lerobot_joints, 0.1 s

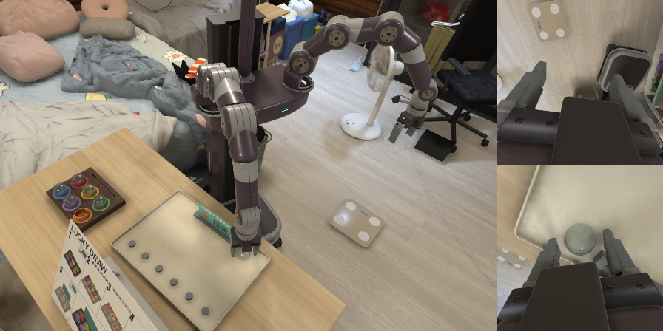R joints 11 64 17 77 0 22 11, 490 -275 29, 0 0 -100, -38 -93 0, 65. L joints 43 39 23 77 0 41 -43, 398 503 193, 0 0 -100, 0 -100 0, 94. Torso joints 808. Base. Camera 933 -576 1023, -58 37 -73, 48 87 7
{"right_j1.pos": 11.5, "right_j2.pos": 64.0, "right_j3.pos": 16.8, "right_j4.pos": 77.4, "right_j5.pos": 0.0, "right_j6.pos": 22.0, "right_j7.pos": 10.9, "right_grip.pos": 69, "left_j1.pos": 43.1, "left_j2.pos": 39.1, "left_j3.pos": 22.7, "left_j4.pos": 77.2, "left_j5.pos": 0.1, "left_j6.pos": 41.0, "left_j7.pos": -43.1, "left_grip.pos": 100, "t1.pos": 808.0, "forward.pos": 0.0, "left.pos": 0.0, "turn_left.pos": 0.0}

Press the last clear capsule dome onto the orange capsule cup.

{"right_j1.pos": 11.5, "right_j2.pos": 65.8, "right_j3.pos": 16.9, "right_j4.pos": 76.0, "right_j5.pos": -0.1, "right_j6.pos": 21.4, "right_j7.pos": 10.9, "right_grip.pos": 69, "left_j1.pos": 43.1, "left_j2.pos": 39.1, "left_j3.pos": 22.7, "left_j4.pos": 77.2, "left_j5.pos": 0.1, "left_j6.pos": 41.0, "left_j7.pos": -43.1, "left_grip.pos": 100, "t1.pos": 808.0, "forward.pos": 0.0, "left.pos": 0.0, "turn_left.pos": 0.0}
